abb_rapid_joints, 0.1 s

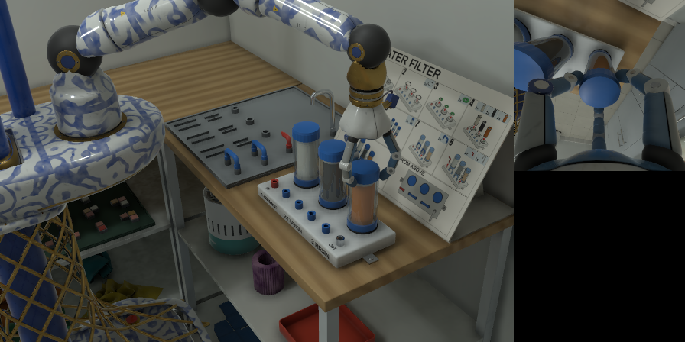R joints 28 65 -50 56 46 76 30, 467 -459 156, 0 0 -100, -15 -99 0, 54, tips 0 -34 146, 31 17 146, -30 16 146. Torso joints 584. Base. Camera -135 -1278 782, 36 77 -52, 89 -45 -6
MoveAbsJ [27.9,65.4,-49.8,55.7,46.0,75.8,30.2], vmax, fine, tool0;
g_MoveTo 53.8;
Set_thumb [0.0,-34.4,146.4];
Set_index [31.5,17.0,146.3];
Set_middle [-30.4,16.4,146.0];
Set_torso [584.2];
Set_base [0.0,0.0,0.0];

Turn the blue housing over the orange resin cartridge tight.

MoveAbsJ [26.6,67.1,-54.8,56.0,50.8,77.3,55.1], vmax, fine, tool0;
g_MoveTo 38.8;
Set_thumb [0.0,-24.5,143.8];
Set_index [16.3,12.2,142.2];
Set_middle [-18.8,9.9,142.1];
Set_torso [585.1];
Set_base [-0.1,0.0,0.0];
